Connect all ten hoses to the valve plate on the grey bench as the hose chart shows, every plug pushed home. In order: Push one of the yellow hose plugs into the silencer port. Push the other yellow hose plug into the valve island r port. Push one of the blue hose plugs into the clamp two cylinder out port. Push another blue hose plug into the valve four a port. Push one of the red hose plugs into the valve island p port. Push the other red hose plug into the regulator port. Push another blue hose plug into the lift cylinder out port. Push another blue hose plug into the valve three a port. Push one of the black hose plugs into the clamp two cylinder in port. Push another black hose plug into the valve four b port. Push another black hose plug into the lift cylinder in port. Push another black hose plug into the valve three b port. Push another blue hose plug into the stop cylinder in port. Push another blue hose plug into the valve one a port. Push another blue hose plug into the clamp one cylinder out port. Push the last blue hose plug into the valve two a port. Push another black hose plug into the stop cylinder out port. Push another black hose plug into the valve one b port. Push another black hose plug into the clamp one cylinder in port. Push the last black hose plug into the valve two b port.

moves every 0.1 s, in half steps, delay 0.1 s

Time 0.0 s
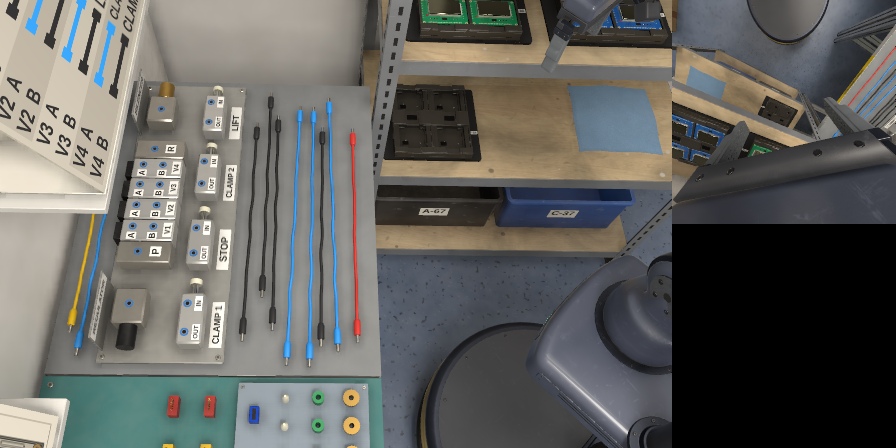C561 R600681433499600500429500430110e630607356

hold
R500504500
R500514500e500516500
R502528498e500532498
R502540498e500540498
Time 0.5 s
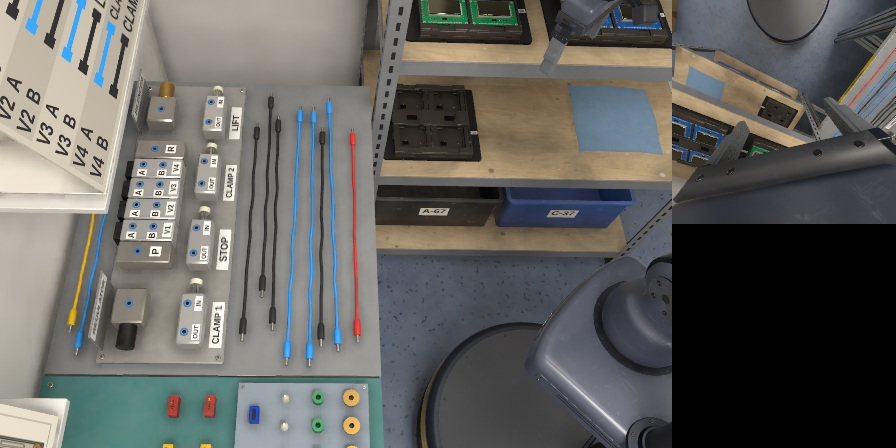C561 R599684433499600500429500430110e630608356

R500550500e500540502
R500550500e500540502
R500542500e500540500
R502538500e500540500
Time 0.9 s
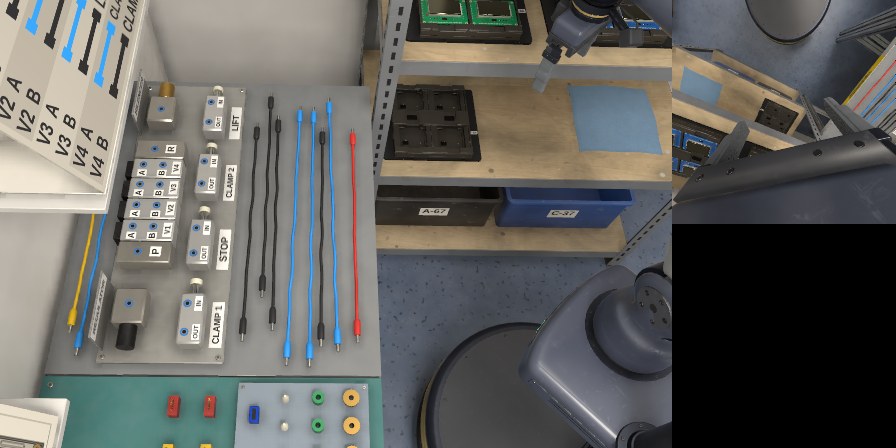C561 R600694433499600500429500430110e630617356

R502536500e500540500
R500538500e500540500
R500540498e500540500
R500540498e500540500
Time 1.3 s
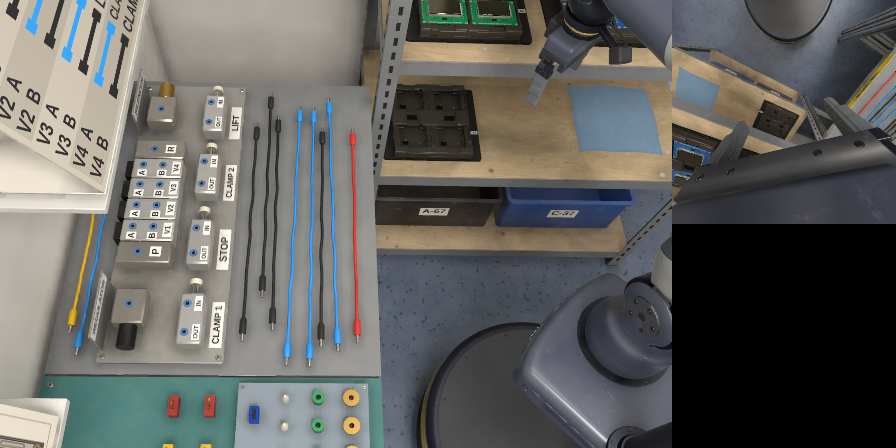C561 R599703433499600500429500430110e630626356

R502538500e500540500
R502532500e500540498
R500522500e500536498
R500508500
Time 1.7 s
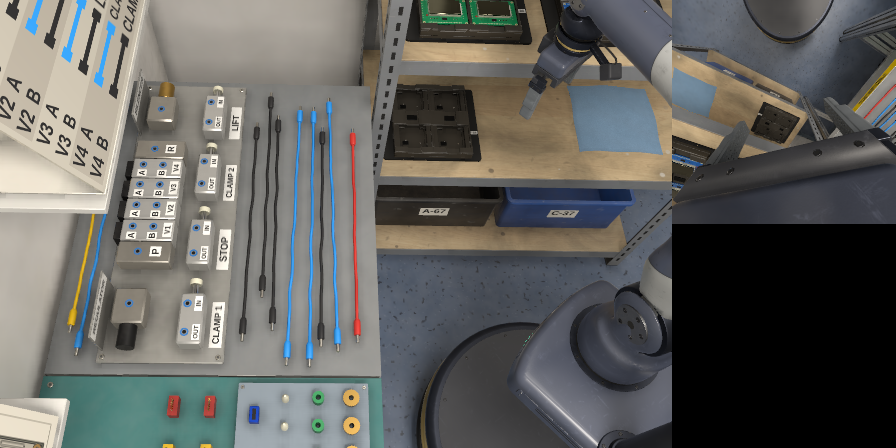C561 R600711433499600500429500430110e630635356

hold
hold
hold
hold
B501500501
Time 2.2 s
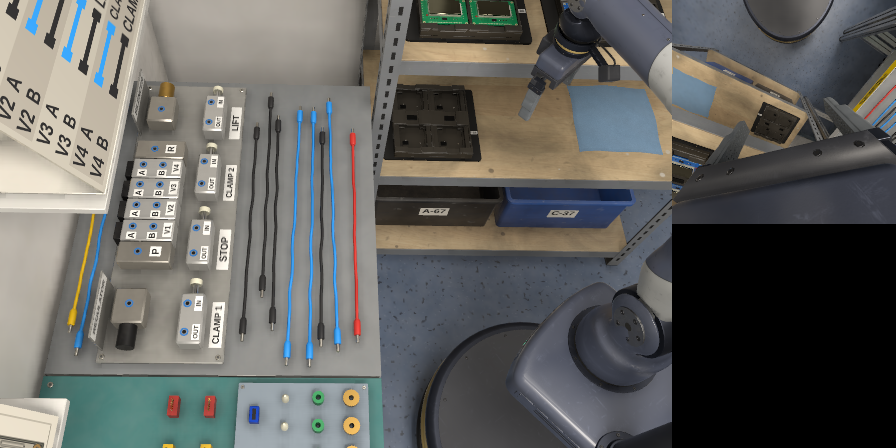C561 R600711433499600500429500430110e630637356

B505498507
B512495516
B521493527
B530491538
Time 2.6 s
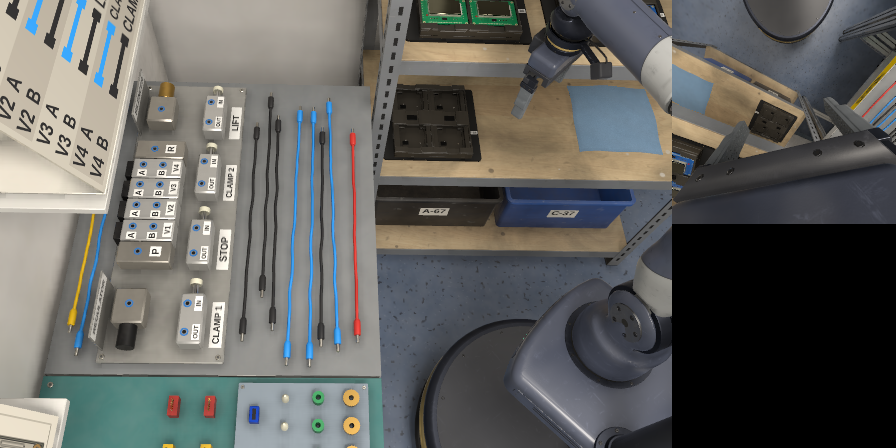C561 R595711435499600501431500428110e628637358

B537488548
B543486556
B549485564
B553484569
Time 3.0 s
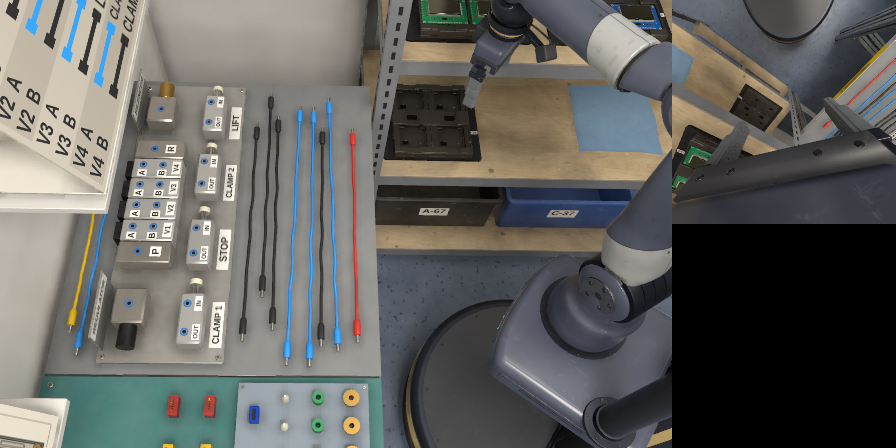C561 R570711442499600500443500418110e617637369

B557484575
B558483576
B560483578
B559483576
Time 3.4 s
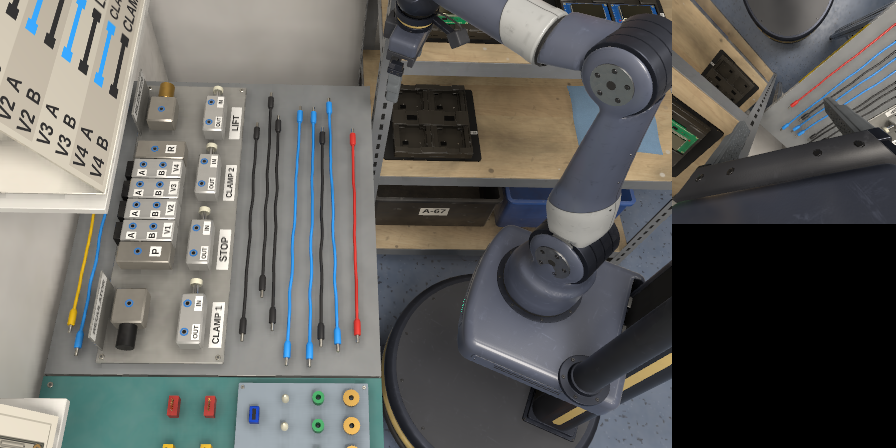C561 R532711443499600500464500407110e595637383

B557484574
B553484570
B550485565
B545486558
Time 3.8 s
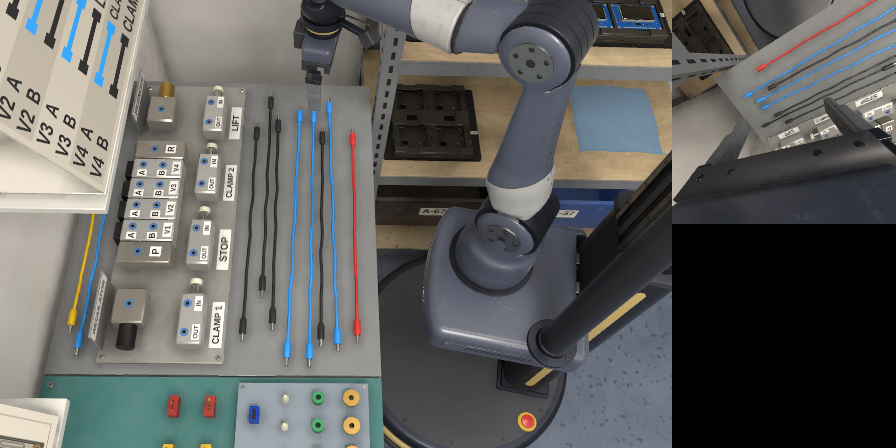C561 R496712437499600500485500401110e570637392

B538488550
B530490541
B522493529
B514495519
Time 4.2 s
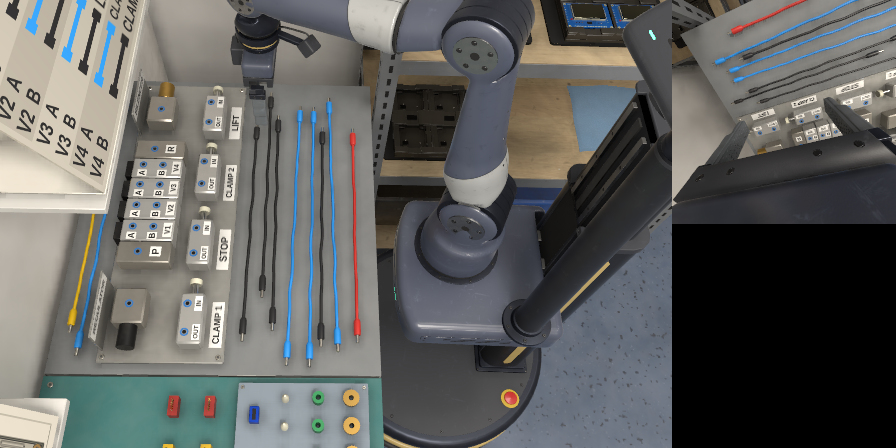C561 R474712428500600500499500400110e552637395

B506498508
hold
hold
hold
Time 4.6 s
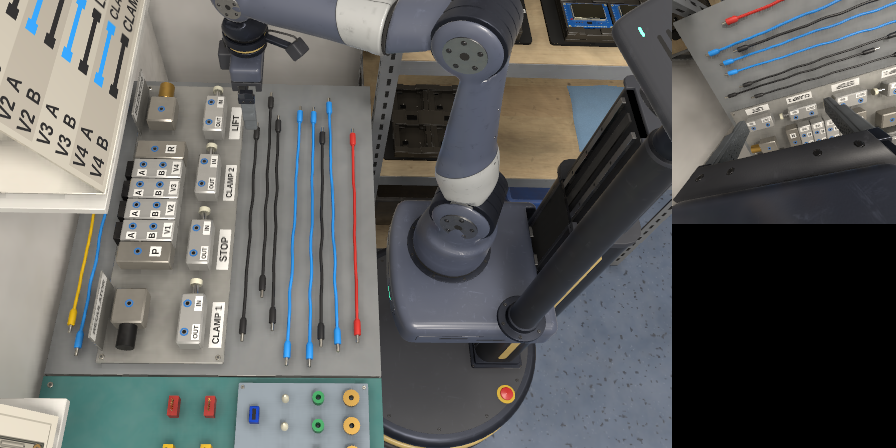C561 R471711427499600500502500400110e548637395

hold
R501502504501488496460
R503506508501476490460
R502510512502464486460
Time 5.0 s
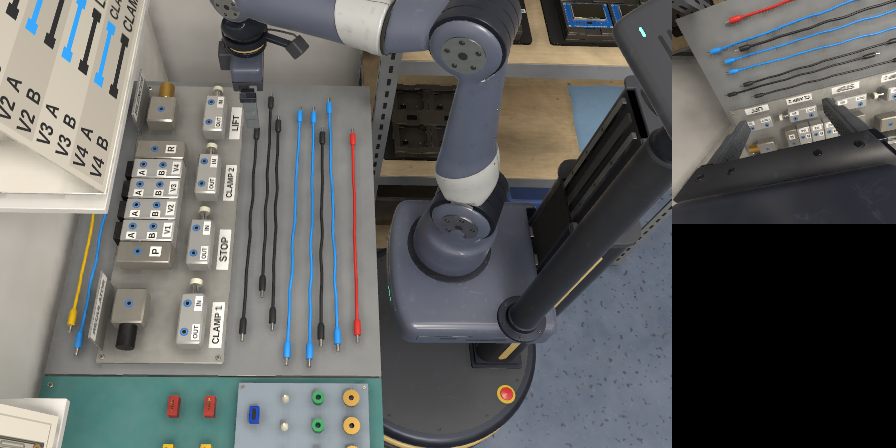C561 R471712427503600500511500401097e546638396

R502512516502454486460
R500514516504448486460
R498514516506448487460
R494514515508450487460
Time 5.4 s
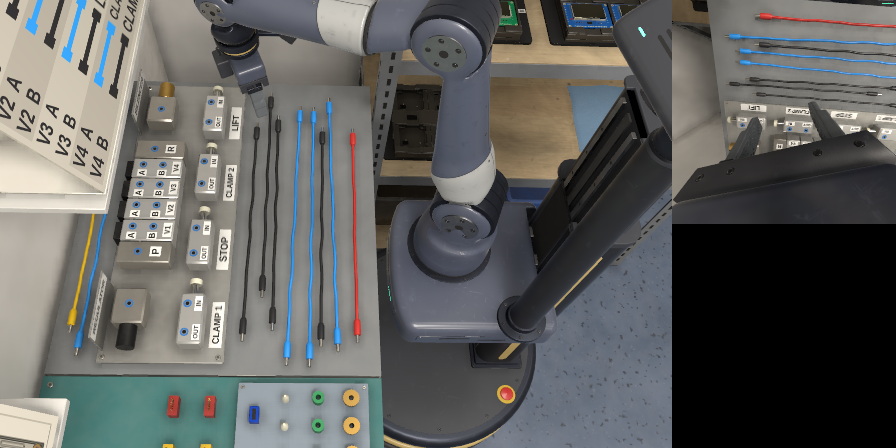C561 R471715430511599505542500409065e542639398

R490512517510450487462
R486512516512450487500
R484512516514452488500
R482512516518452488500
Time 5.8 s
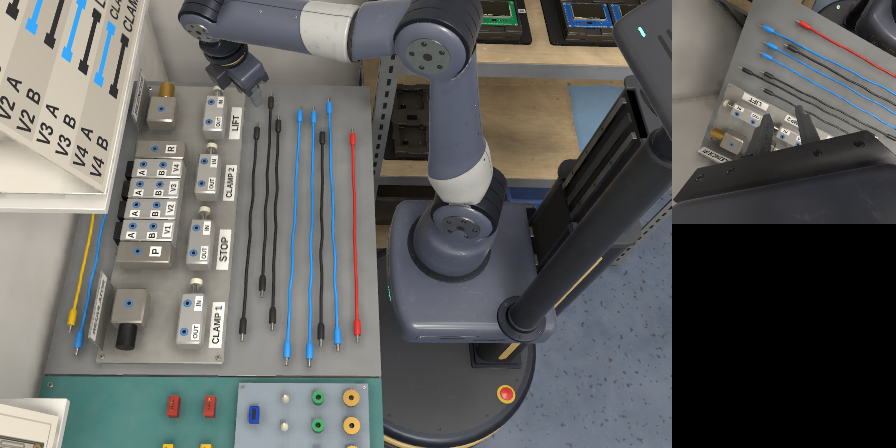C561 R468718434517597518573500432029e537640398

R478512515520454486500
R474512515522454487500
R470512514524454489500
R466512514525454493500
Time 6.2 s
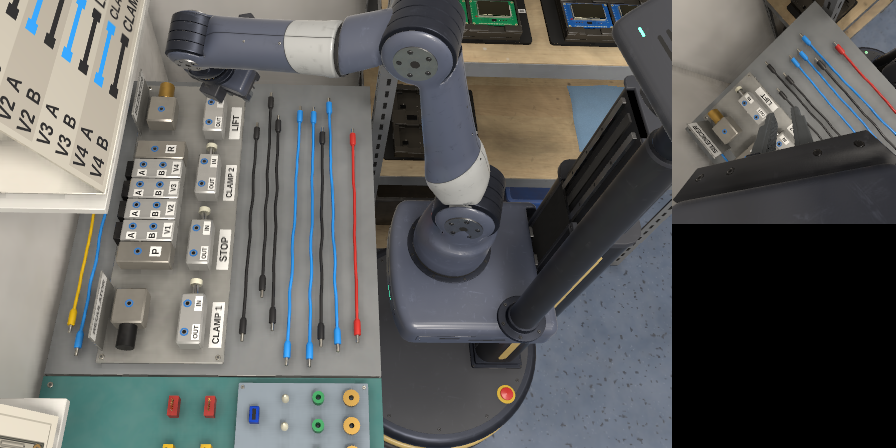C561 R463721437516591539593500462023e532642396

R458512515527456495500
R448512515529456498500
R439514516528454500500
R427514517528454502500
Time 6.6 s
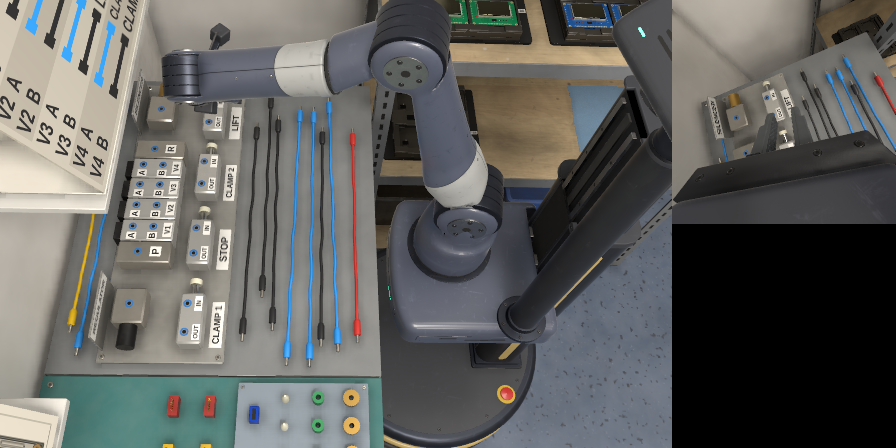C561 R452724441502580561600500496023e528643394

R417514515526456503500
R403516514524458505500
R395516515519462507500
R391518514513470506500
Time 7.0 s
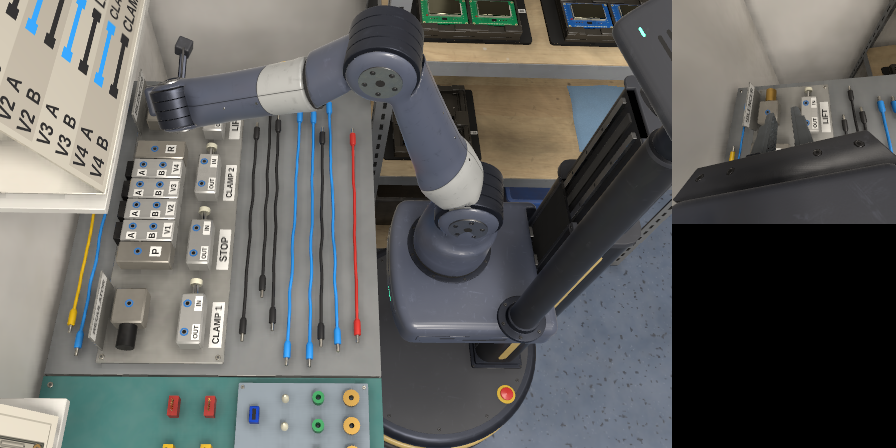C561 R432727444479567571596500529023e521647393

R391522514509476505500
R395530515505482505500
R401538515
R415548515496502501500
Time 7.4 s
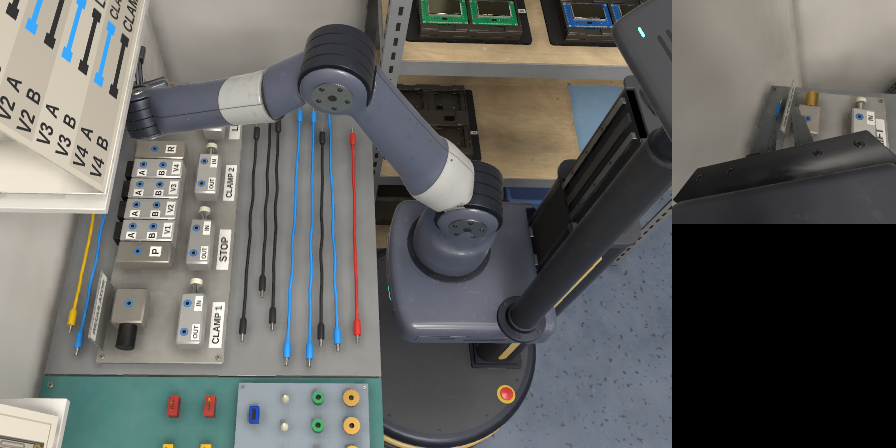C561 R409733447466562571590499544023e506658396

R429558515492512499500
R454560512490522497500
R476564511488526496500
R493560509486528498500
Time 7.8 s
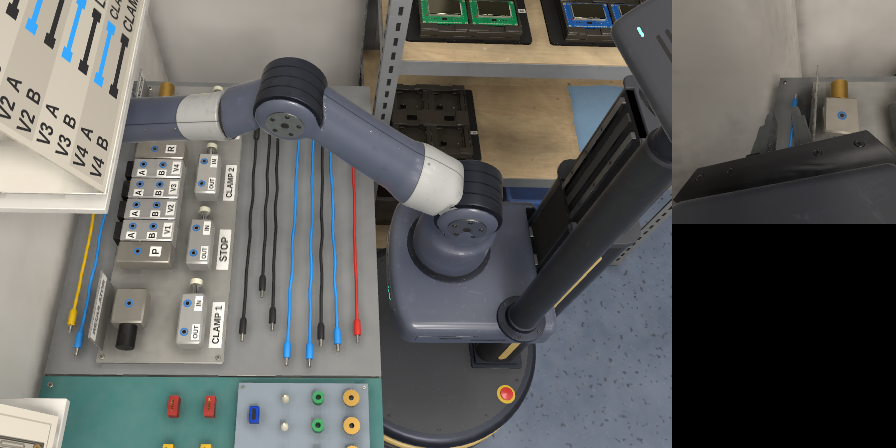C561 R395747449475566570594499534023e490676398

R505554507486528498500
R510546503488526498500
R512536504492520499500
R508522503494512499500
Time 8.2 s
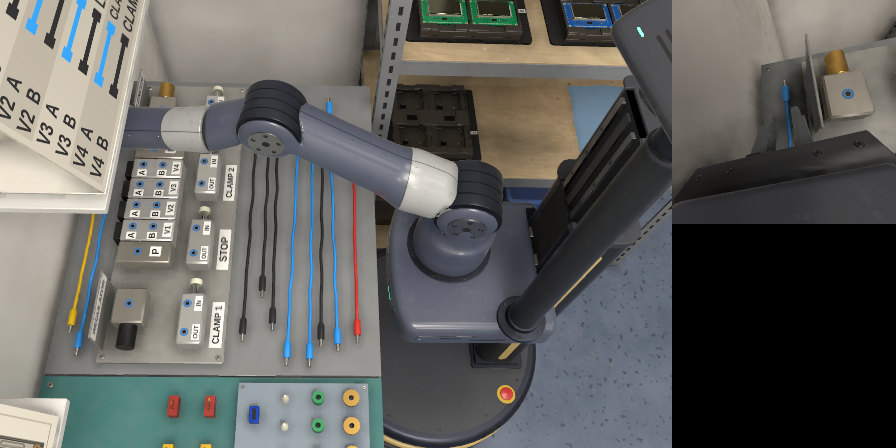C561 R396758451490573567599500514023e483690400

R504504501
hold
hold
hold
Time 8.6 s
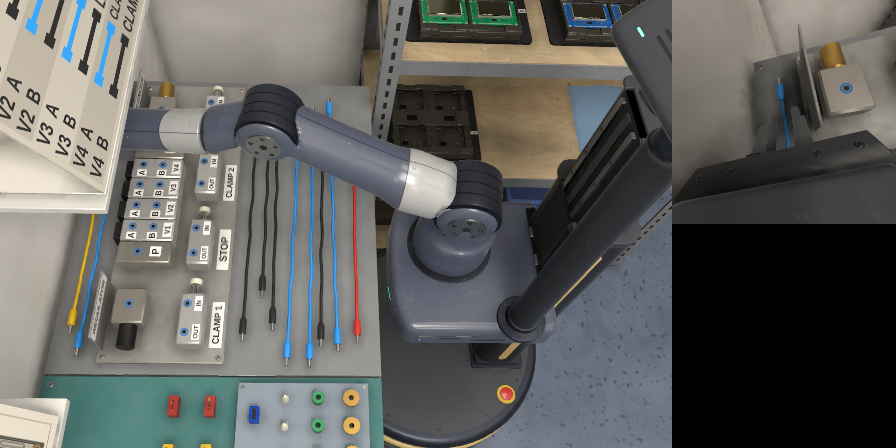C561 R396760451493575566599500511023e482693400

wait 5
R498510500500500500495
R494522497
R496528498
R500524500502500502500
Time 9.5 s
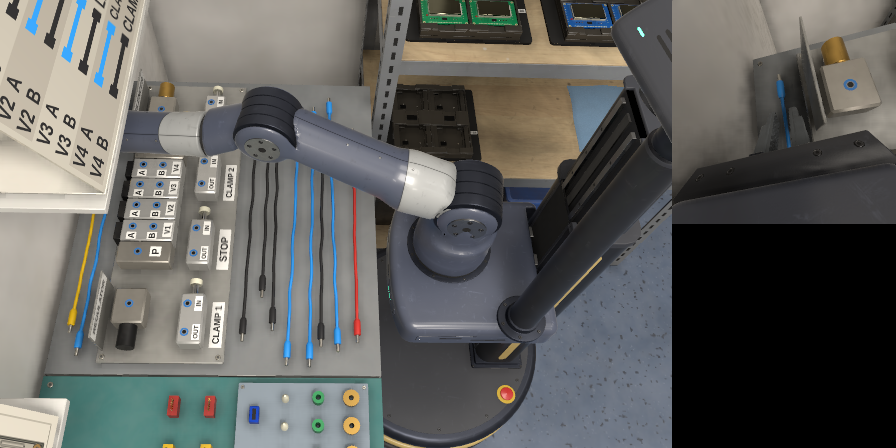C561 R396763451493575566599500511018e481696400

R502514500
hold
R502498500
R502498500500500500482
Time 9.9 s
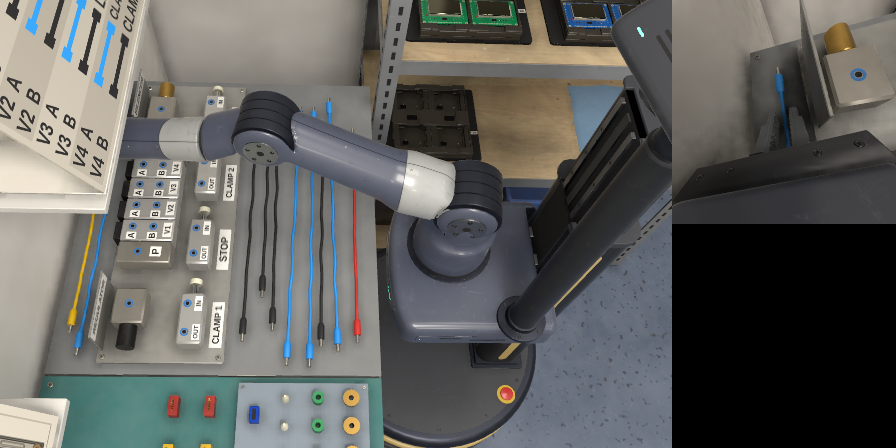C561 R395766450492574567599501511018e480697400

hold
hold
hold
hold
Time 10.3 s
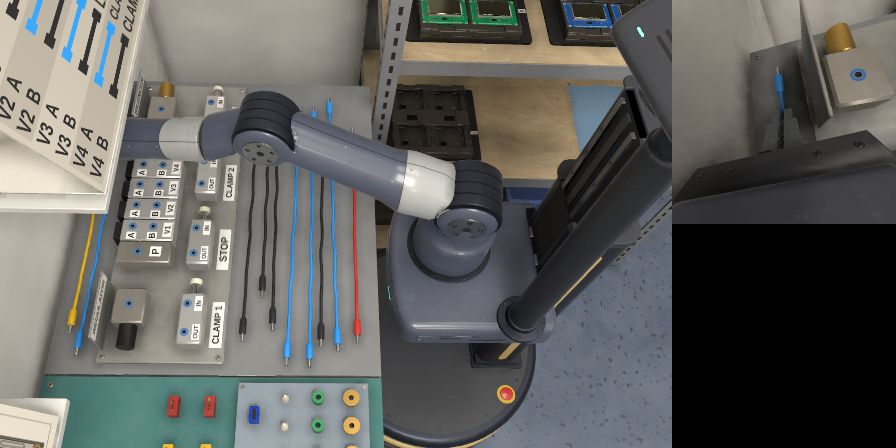C561 R395766450492574567599501511005e480697400

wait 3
R504498486500498500500
R508496473500496500500
R509494461500496500500
R509496459500496500500
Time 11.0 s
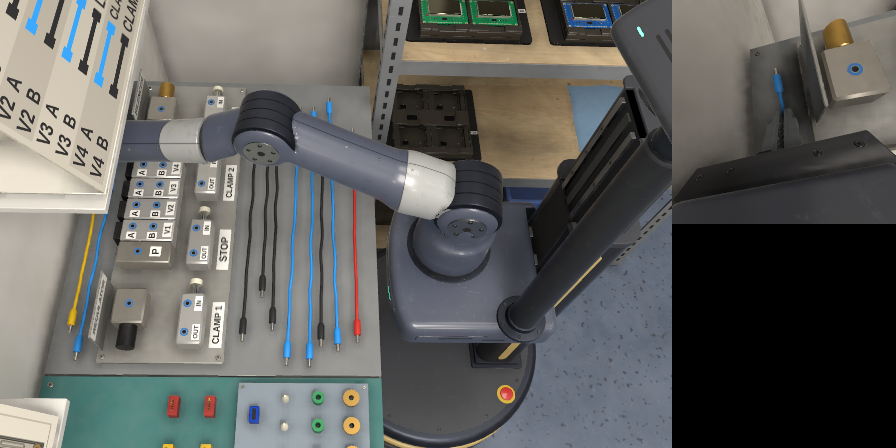C561 R396766447491574567599501512005e481695399

R509500461500496500500
R510502467498498500514
R507500481498498500500
R503498494
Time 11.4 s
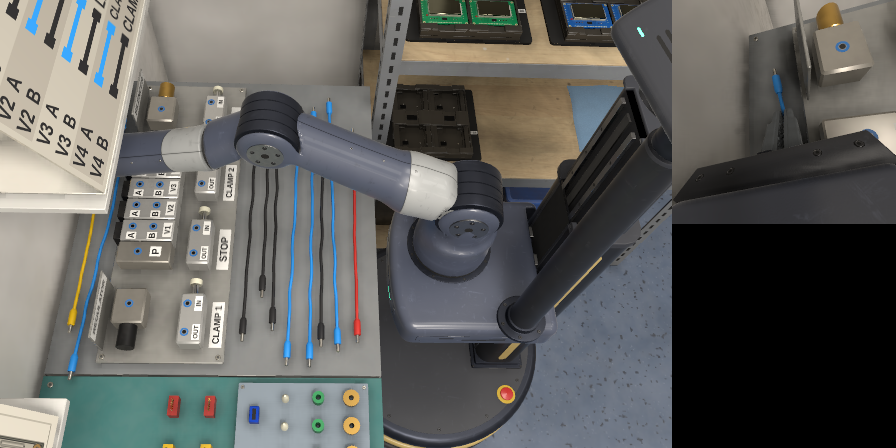C561 R398766439490574566599501515009e482690394

hold
hold
hold
R502482500
R500466498500496500514
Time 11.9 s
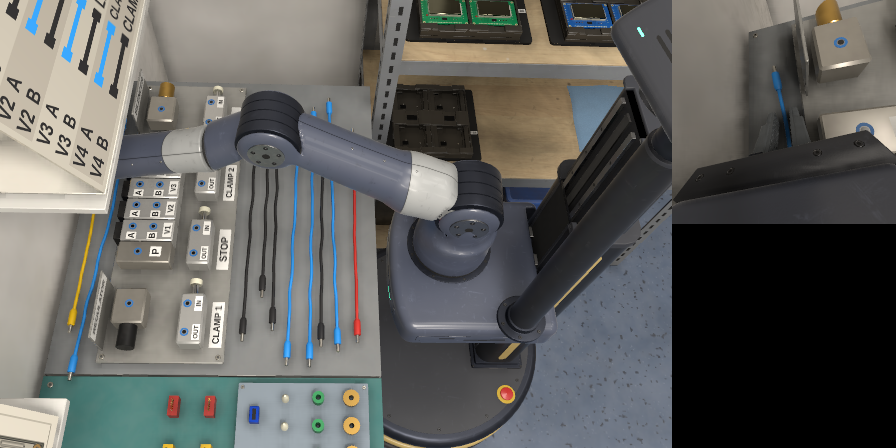C561 R398766438490574566599500515019e482690394

R490466485500484500500
R482478471500472500500
R478488465500466500500
R478496465500466500500
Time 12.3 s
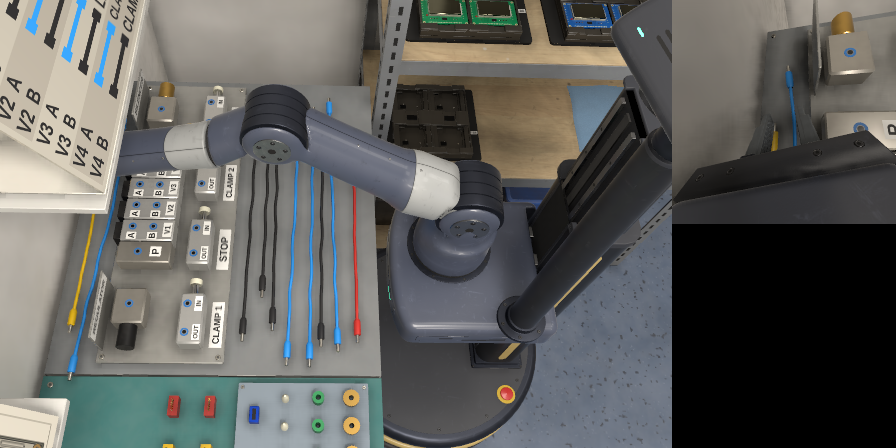C561 R395760434480574564595500530033e485685393

R478498467498470500500
R483500474498476500500
R492500487500486500500
R499498496500494500500
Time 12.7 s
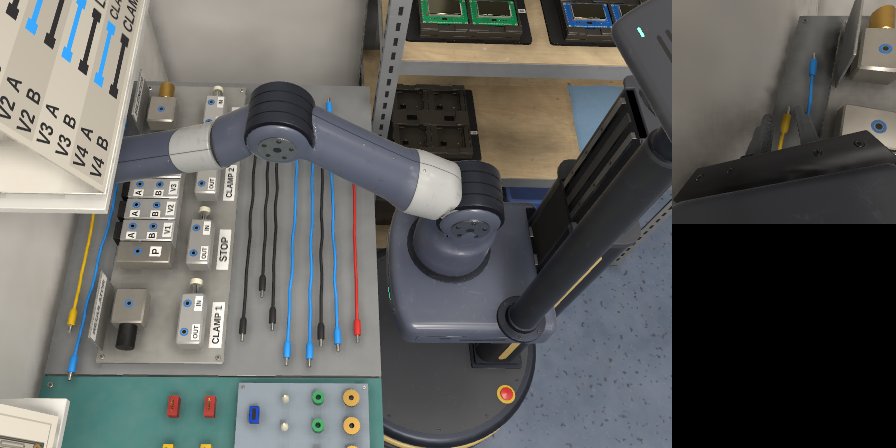C561 R390760427468575558587500549033e487681391

hold
hold
R502498502
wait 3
R500510500500502502500
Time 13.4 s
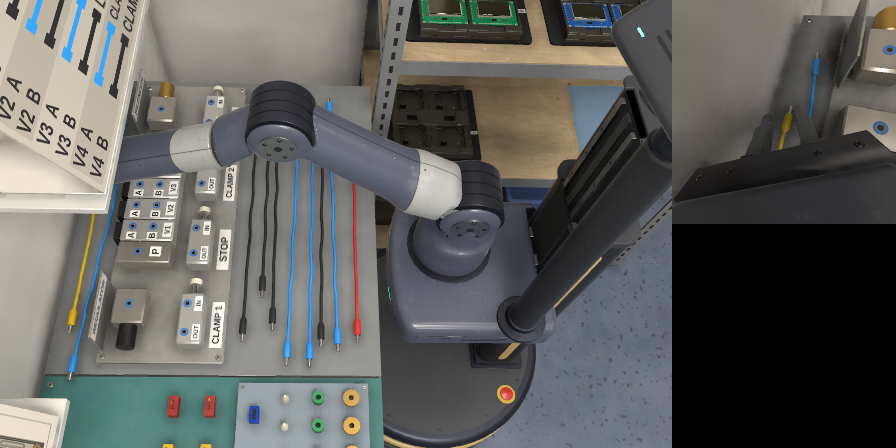C561 R390760427467575558587500550033e487680391

R498520498
R498524498
R500522500
R502518500
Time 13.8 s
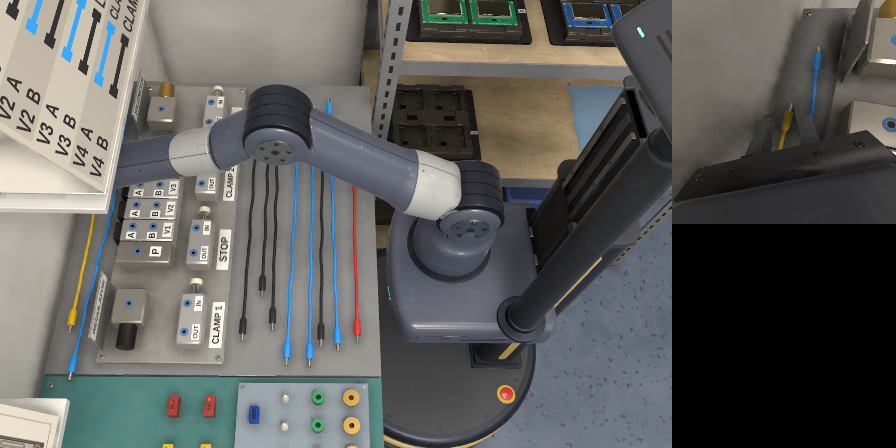C561 R390763427467575558587501549033e486683391

R502510500
hold
hold
R502498502500500500468
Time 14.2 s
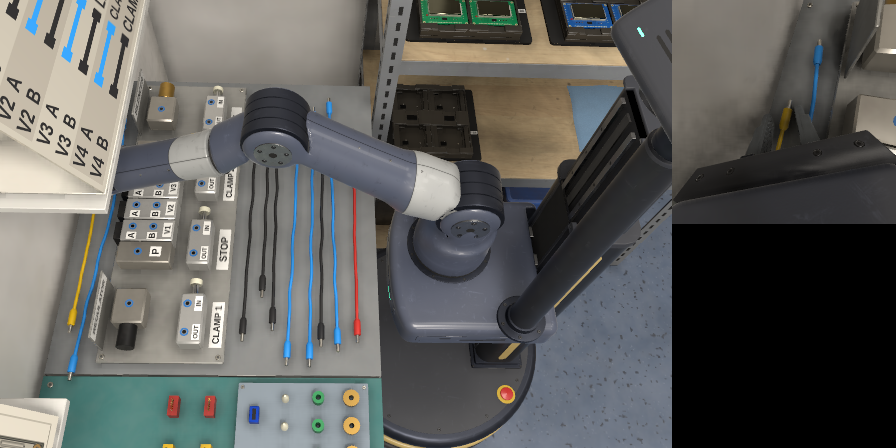C561 R390766427467575558587501549033e485684391

hold
hold
hold
hold
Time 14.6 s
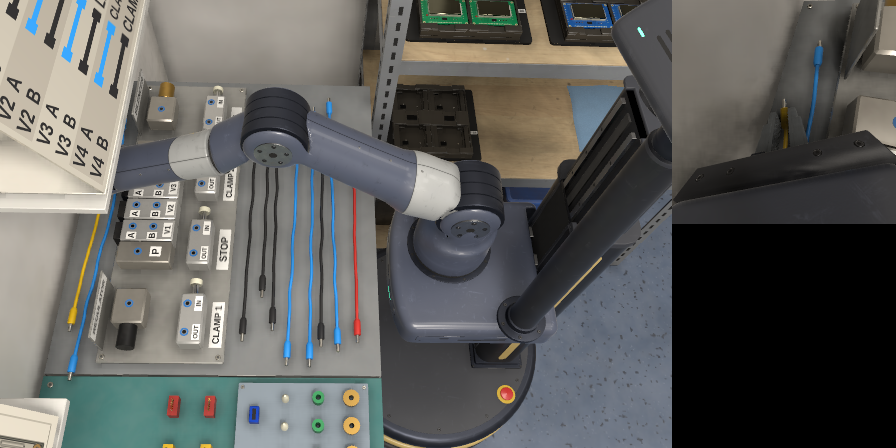C561 R390766427467575558587501549012e485684391

R502500500
hold
hold
R505492505490504499500
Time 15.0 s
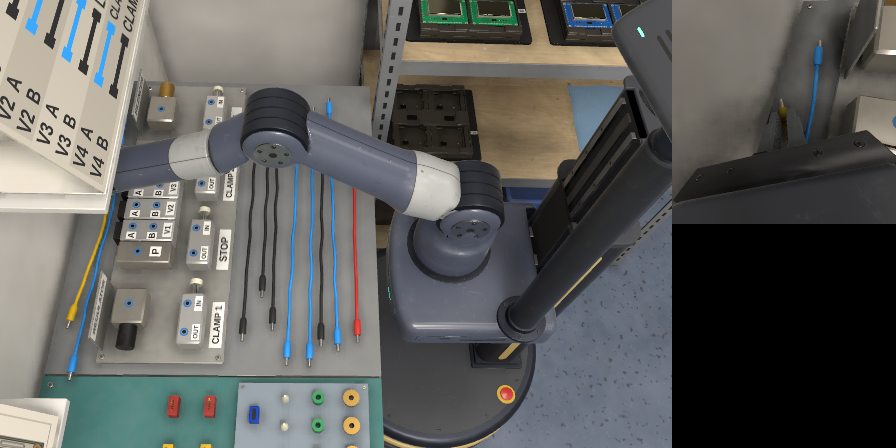C561 R390766427467575558587501549011e485684391

R507484507480508497500
R507476509475510503500
R507476509471512508500
R509478511468512512500
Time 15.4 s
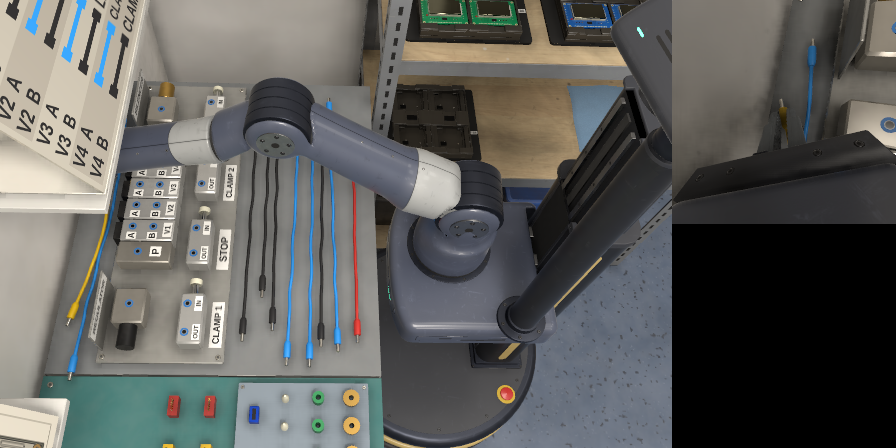C561 R391763428469582548590509543011e486682394

R507480511468514514500
R507480511470516512500
R505478511470516510500
R505478511469516508500
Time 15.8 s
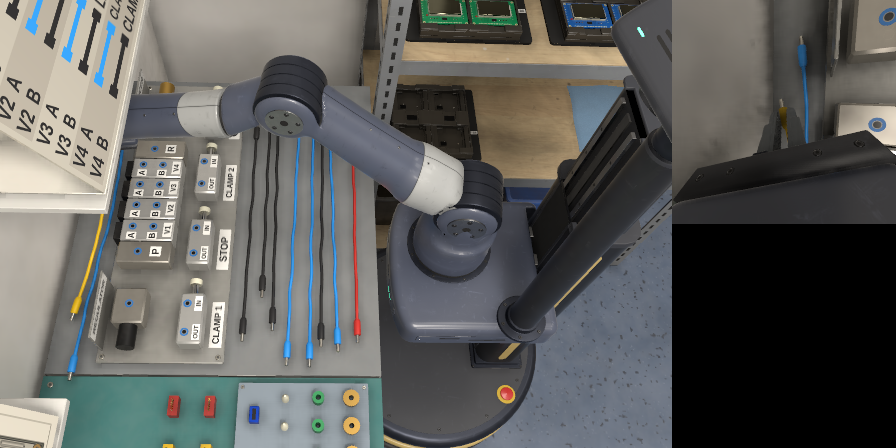C561 R392759431466588532592526528011e490677399

R504478513469518508500
R505480511469518508500
R507480511471518508500
R504478513471520506500
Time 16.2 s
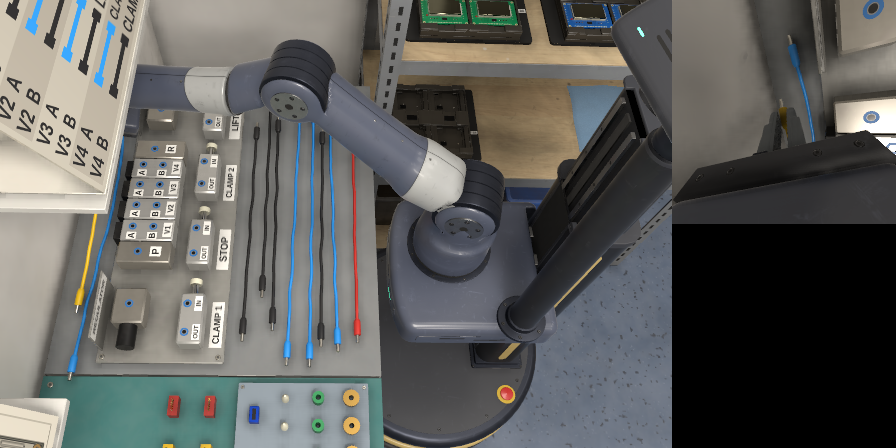C561 R393754433463592515593536508011e492675405

R504480515471522506500
R504480515471520504500
R504478515469520502500
R504478515470520500500
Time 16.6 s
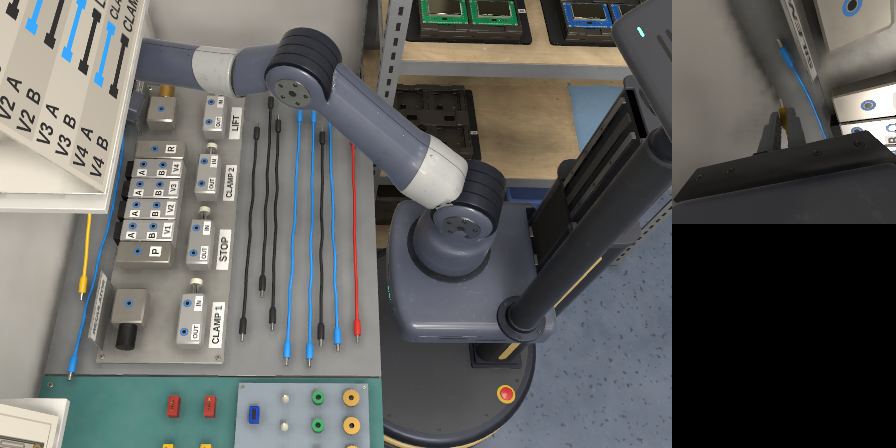C561 R393750436461592501591539485011e494674410

R506478517468518500500
R508476517468516498500
R510476519468518498500
R512474520468518498500
